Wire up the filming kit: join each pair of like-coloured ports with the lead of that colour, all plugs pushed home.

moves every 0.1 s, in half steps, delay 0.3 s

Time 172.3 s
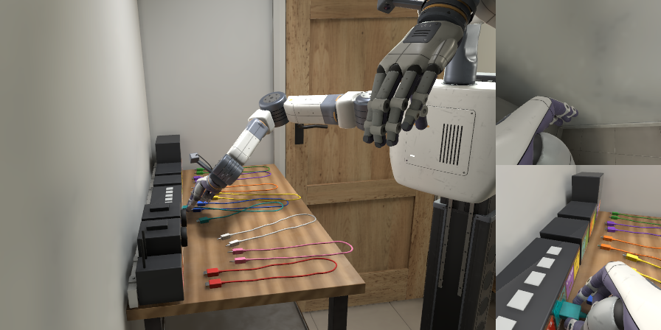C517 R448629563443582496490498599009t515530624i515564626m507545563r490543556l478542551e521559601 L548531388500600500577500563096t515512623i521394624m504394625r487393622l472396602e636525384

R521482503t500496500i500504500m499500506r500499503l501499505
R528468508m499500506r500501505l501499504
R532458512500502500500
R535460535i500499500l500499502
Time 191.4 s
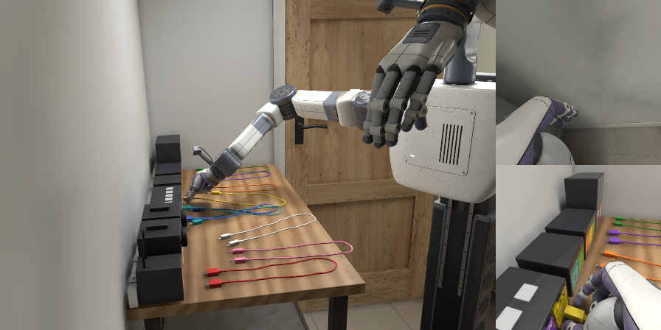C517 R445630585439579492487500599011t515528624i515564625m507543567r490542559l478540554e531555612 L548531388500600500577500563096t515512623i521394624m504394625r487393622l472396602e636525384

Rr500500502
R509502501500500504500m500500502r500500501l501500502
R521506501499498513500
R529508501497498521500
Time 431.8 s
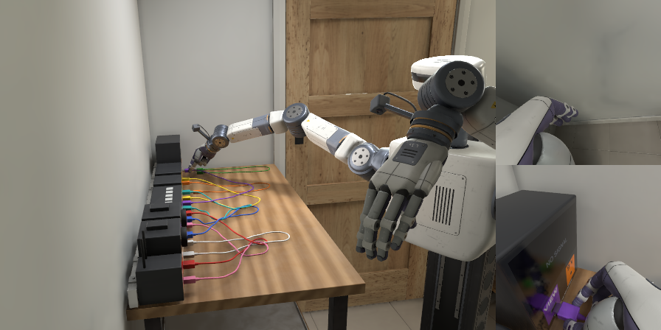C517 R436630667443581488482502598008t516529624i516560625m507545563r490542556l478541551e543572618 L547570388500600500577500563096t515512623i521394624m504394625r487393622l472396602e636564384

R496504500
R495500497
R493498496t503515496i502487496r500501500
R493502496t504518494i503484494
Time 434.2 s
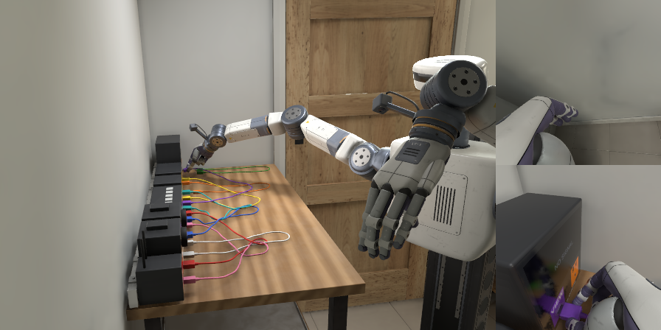C517 R434629667443582489483501599006t514532623i516561625m507545563r490543556l478541551e541574617 L548570388500600500577500563096t515512623i521394624m504394625r487393622l472396602e636564384

R489508491
R492508493
hold
hold
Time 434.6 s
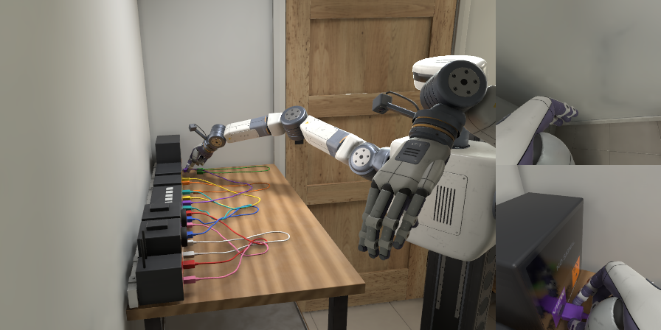C517 R433629667443582489483502599006t511532623i516561625m507545563r490543556l478541551e540575617 L548570388500600500577500563096t515512623i521394624m504394625r487393622l472396602e636564384

Rt505520493i504478491
Rt501507498i501492498
Rt500499500i499501500
R491506492t500496500i499503500
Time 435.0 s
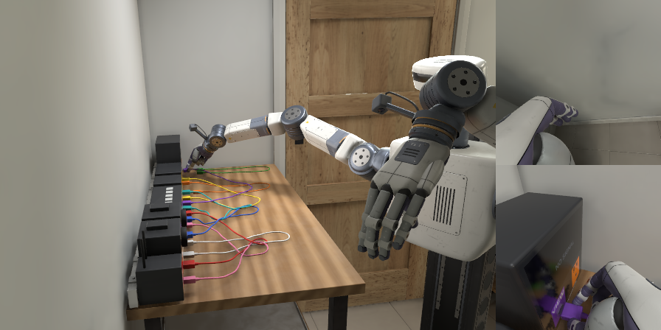C517 R434629667443581489483502599006t511532623i516561625m507545563r490543556l478541551e541574617 L548570388500600500577500564096t515512623i521394624m504394625r487393622l472396602e636564384

Rt501495500i500504499
Rt502492501i499506499m500499505r500499502l500499501
Rt503495501i499506499m500498507r500498506l500498505
Ri499503500m499498508r500499504l500499504
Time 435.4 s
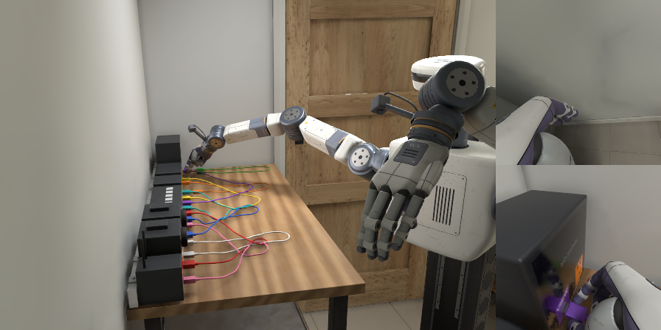C517 R432630666443581488483502598010t511530623i516565626m507545563r490543556l478541551e540574617 L547570387500600500577500564096t515512623i521394624m504394625r487393622l472396602e636564384

Rm499500506r500499503l500499503
R501500503t501500500m499501504r500500502l500500502
Ri500499500m500500502
Rm500500502r500500502l501500502
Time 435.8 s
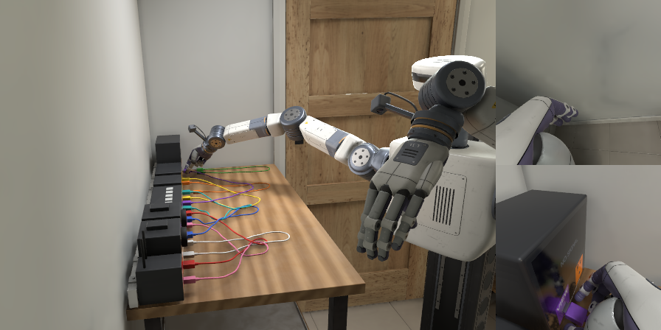C517 R432630666443581488482502598018t514524624i515571625m506543571r490541561l478540555e540575617 L548570388500600500577500564096t515512623i521394624m504394625r487393622l472396602e636564384

R502500501r500500502
Rm500501501r500500502l501500502
Rr500500502
hold
Rr500499501l500500501
Rr500499501
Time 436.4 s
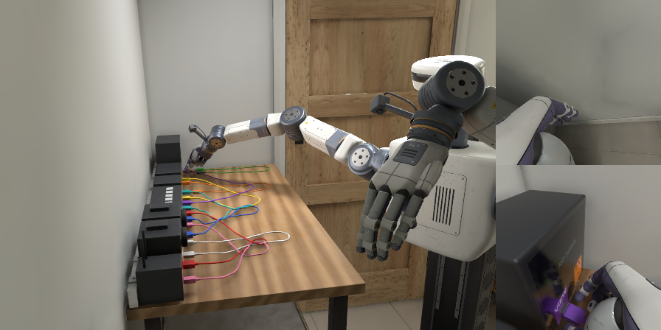C517 R433630666443581488482502598018t514524624i515571625m506543574r490541564l479539558e541574617 L547570388500600500577500563096t515512623i521394624m504394625r487393622l472396602e636564384

R504502500500500504500
R513506501500502512500
R523510500500502519500
R528510500500504523500e525464506
R528512500497504524500e525472506
R524512498495502523500
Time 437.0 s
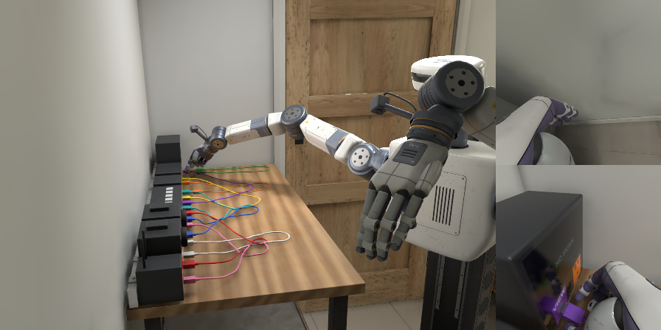C517 R434630666440579488483502599018t514524624i515571625m506544574r490540566l479539560e542572617 L547570388500600500577500563096t515512623i521394624m504394625r487393622l472396602e636564384

R517512499497500517500
hold
hold
R500500500500502500500
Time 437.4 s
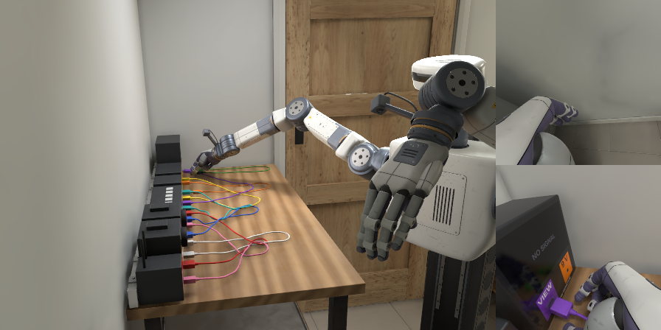C517 R439632666427567489485500599018t514524624i515571625m506544574r490540566l479539560e548567620 L547570388500600500577500563096t515512623i521394624m504394625r487393622l472396602e636564384

hold
hold
R500498500t501504500i500496500
R498496499
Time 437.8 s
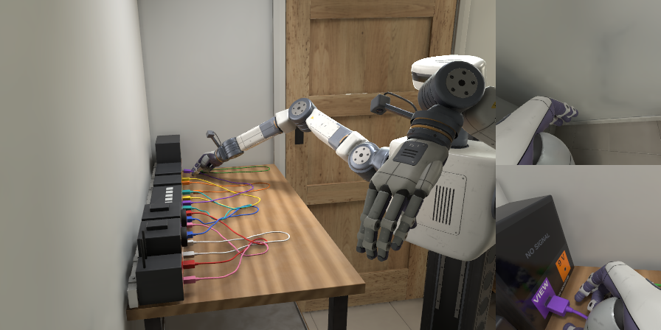C517 R439633666425566489485500599018t514524624i515571625m506544574r490540566l479539560e549568620 L547570388500600500577500563096t515512623i521394624m504394625r487393622l472396602e636564384

Ri500496500
Rt500503500i500496500
Ri500496500
R498500499t500503500i500495500
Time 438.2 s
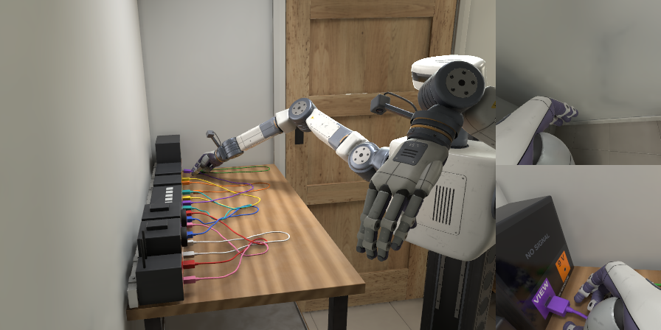C517 R439632666425566489485500599014t515527624i515568625m506544574r490540566l479539560e549568620 L548570388500600500577500563096t515512623i521394624m504394625r487393622l472396602e636564384

Rt500503500i500495500
R498500499i500495500
Rt500503500i501495500
R497498501t500503500i501495500
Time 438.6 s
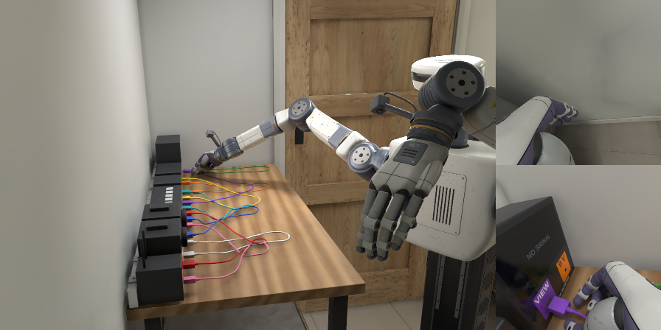C517 R439632666425566489485500599009t515529624i515564625m506544574r490540566l479539560e549568620 L548570388500600500577500563096t515512623i521394624m504394625r487393622l472396602e636564384

R496492502i501495500
R492486502t500503501i501495500
R488488500t500503501i501494500e489494491
R485496493t500504500e486498492
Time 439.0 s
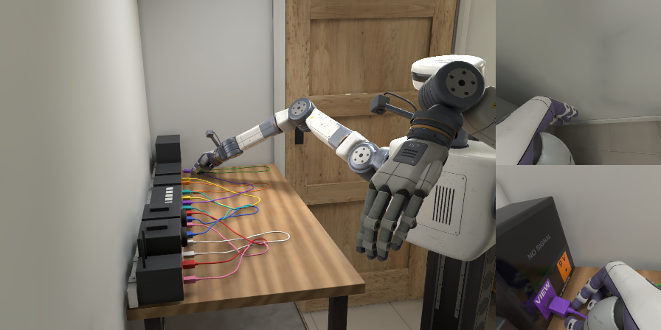C517 R439632666425566489486500599003t515533624i516558626m506544574r490540566l479539560e549568620 L548570388500600500577500563096t515512623i521394624m504394625r487393622l472396602e636564384

Rt500502499
R486506492499498502500t501509497i502490496m500500499r500500499l500500499
R488506493t501517494i503482492m500500497r500500497l500500497
Rt502523491i504476489l501500497
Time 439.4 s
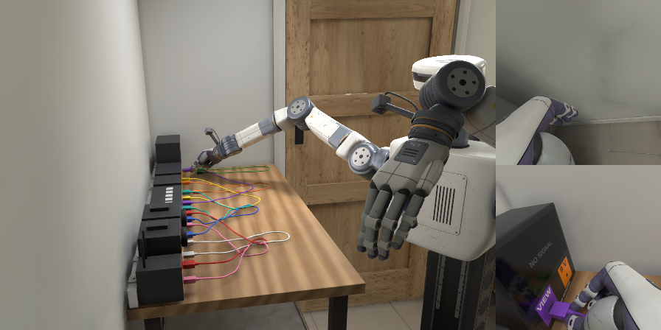C517 R439630667425566490486499599000t515535625i516555626m506544574r490540566l479539560e547566619 L548570388500600500577500563096t515512623i521394624m504394625r487393622l472396602e636564384

Rm500500497r500500497
R487508490m500500497r500500497l501501498
R486512489m500500497l500500498
R481514489i504476489m500500497r500500497l500500498
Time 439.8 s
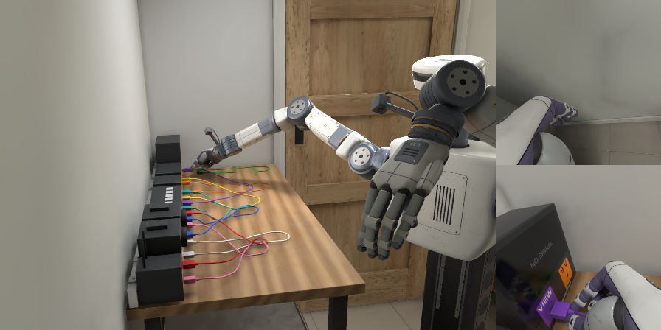C517 R438630667425566490486499599000t514537624i516554626m506544572r490540564l479539557e547566619 L548570388500600500577500563096t515512623i521394624m504394625r487393622l472396602e636564384

R478514487m500500497r500500497l500500498
R477512484
R478508482m500500497r500501498l500501498
R477506479
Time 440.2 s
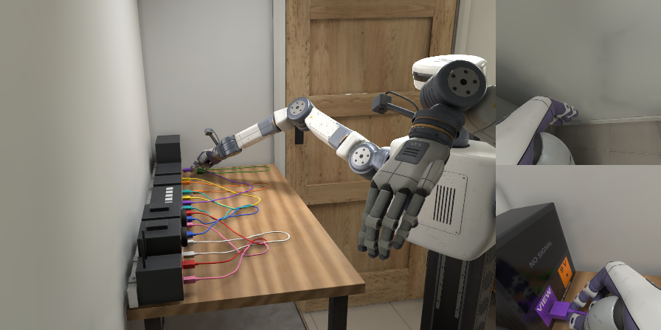C517 R438630667425566490486499599000t514538624i517554626m506544568r490540561l479540555e547567619 L548570388500600500577500563096t515512623i521394624m504394625r487393622l472396602e636564384

R477508479m500500497r499501498l500501498
R480506483
R490504489
R495500492m500501499r500502499l500501499
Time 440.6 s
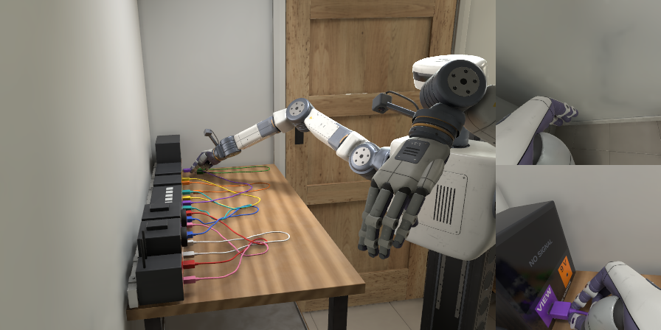C517 R438631668425566491487499599000t513539623i516554626m506544565r491541558l479541553e546568619 L548570388500600500577500563096t515512623i521394624m504394625r487393622l472396602e636564384

R495500492
hold
hold
hold
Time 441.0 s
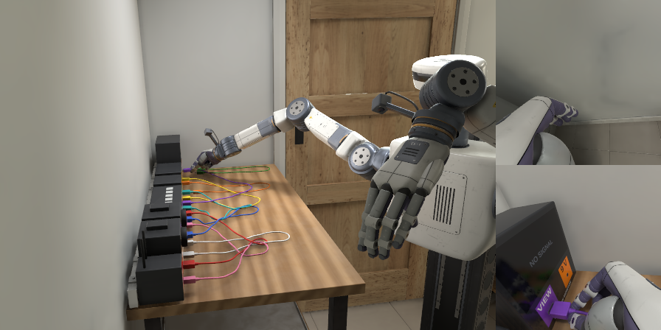C517 R438631667425566490486499599000t513539623i516554626m506544563r490541556l478541551e547567619 L548570388500600500577500564096t515512623i521394624m504394625r487393622l472396602e636564384

hold
R492502493t503513495i503484493m500500502r500500502l500499501
Rt502498499i500501498m500499507r500499504l501499503
R494502494t502487501i499514500m500499506r500498508l501497506
Rt501485501i499516500m500499508r500499505l500498505
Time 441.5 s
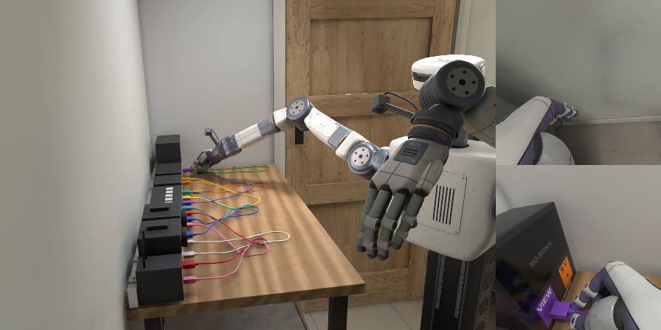C517 R438630667425566490486499599000t513539624i516554626m506545563r490543556l478542551e547567619 L548570388500600500577500564096t515512623i521394624m504394625r487393622l472396602e636564384

Rt501484501i499517500l500499503
Rt500493500i499511499m500499504r500500502l500500502
Rt500499500i500507499m500500502
Ri500502500r500500502l501500502
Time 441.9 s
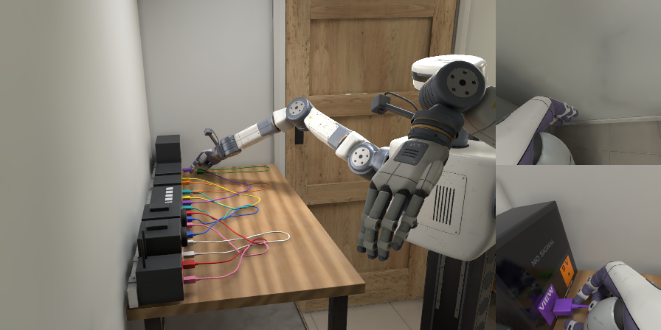C517 R437631667425565489485500599013t515527624i515567626m506544571r490541563l478539556e547567619 L548570388500600500577500564096t515512623i521394624m504394625r487393622l472396602e636564384

Ri500497500r500500502
R502500501i500495501l500500502
Rr500499501l500500501
R502500501
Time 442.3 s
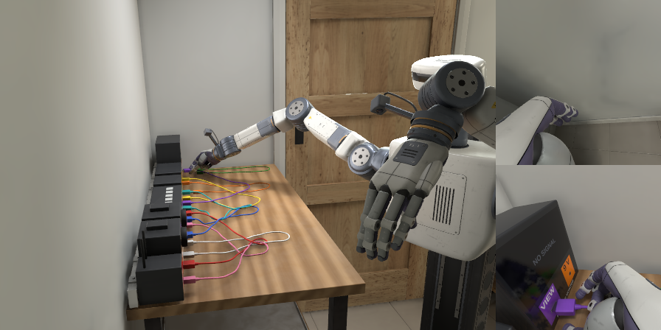C517 R437631667425565489485500599021t515523624i515575625m506543574r490541565l479539558e546567619 L548570388500600500577500564096t515512623i521394624m504394625r487393622l472396602e636564384

R502500501
Ri500499500
hold
hold
R501500503
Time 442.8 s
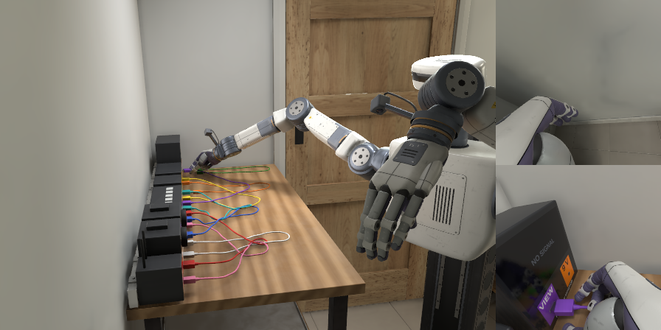C517 R438631667425565489485500599019t515524624i515571626m506543574r490540566l479539560e547567619 L548570388500600500577500563096t515512623i521394624m504394625r487393622l472396602e636564384

R503502507
R505502508
R505502508
R505502508
R505502508
R502502504
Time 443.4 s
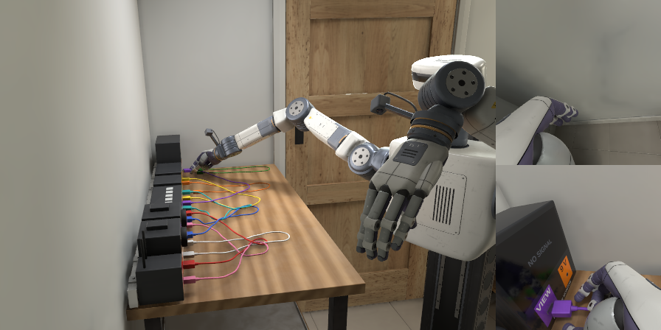C517 R438631668425565489485500599018t515524624i515570626m506543574r490540566l479539560e547567619 L548570388500600500577500563096t515512623i521394624m504394625r487393622l472396602e636564384

hold
hold
Rt500505500i500494500
hold
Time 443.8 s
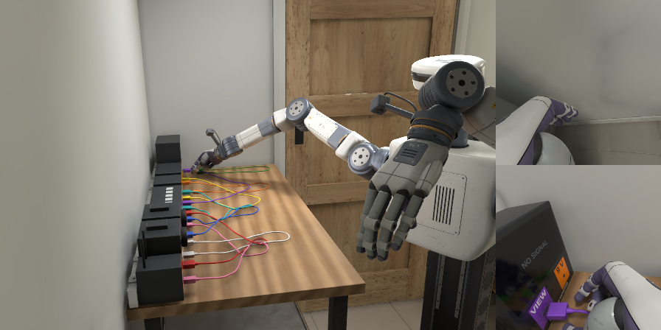C517 R439631669425565489485500599018t515524624i515570626m506543574r490540566l479539560e547567619 L548570388500600500577500563096t515512623i521394624m504394625r487393622l472396602e636564384

Ri500494500
Rt500504500i500494500
R499500502t500504500i501494500
Rt500504500i501493500
Rt500504500i501493500
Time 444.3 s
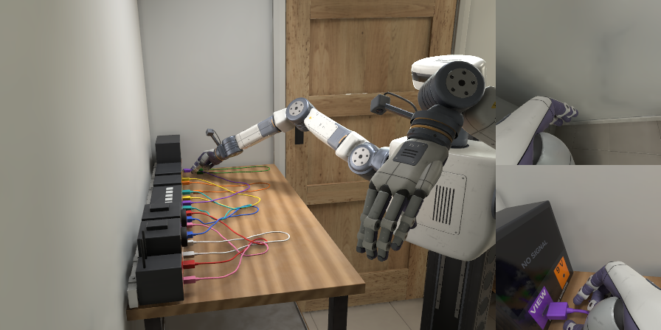C517 R439631669425565489485500599011t515528624i515565626m506543574r490540566l479539560e547567619 L548570388500600500577500563096t515512623i521394624m504394625r487393622l472396602e636564384

Rt500504500i501494500
Rt500504500i501493499
Rt500504500
Rt500505500i500498500
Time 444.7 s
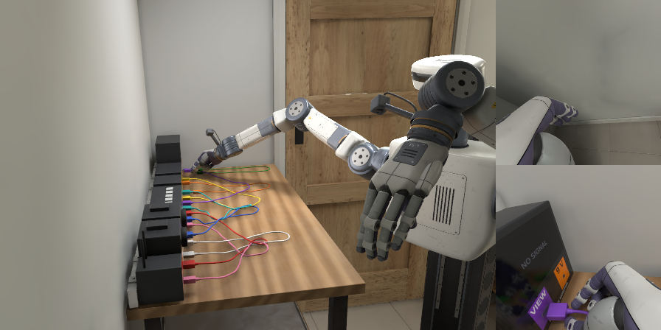C517 R439631669425565489485500599003t515532624i516557626m506543574r490540566l479539560e547567619 L547570388500600500577500563096t515512623i521394624m504394625r487393622l472396602e636564384

Rt500508498i501491497m500500499r500500499l500500499
Rt502516494i503482493m500500497r500500497l500500497
Rt502522491i504475489l501500497
Rm500500497r500500497
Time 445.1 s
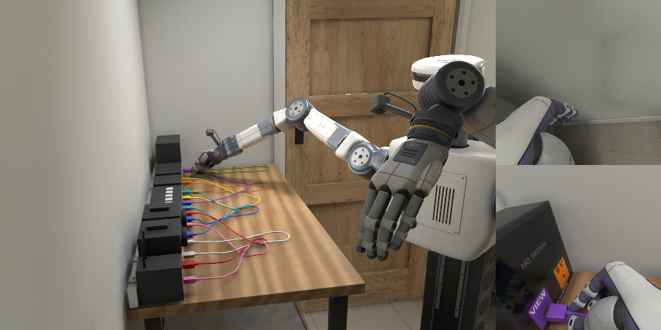C517 R439631669425565489485500599000t515536625i517554626m506543574r490540566l479539560e547567619 L548570388500600500577500563096t515512623i521394624m504394625r487393622l472396602e636564384

Rm500500497r500500497l501501498
R498500499m500500497l501501498
Rt502523491m500500497r500500497l500500498
Rm500500497r500500497l500500498
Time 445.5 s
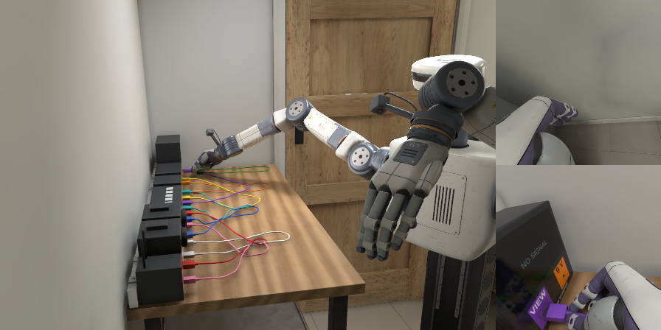C517 R439631669425565489485500599000t515536625i518551626m506544569r490540562l479540556e547567619 L548570388500600500577500563096t515512623i521394624m504394625r487393622l472396602e636564384

R497500498
Rm500500497r500501497l500501498
R496502500
R495502497
R496498488m500501498r499501499l500501499
R494492480
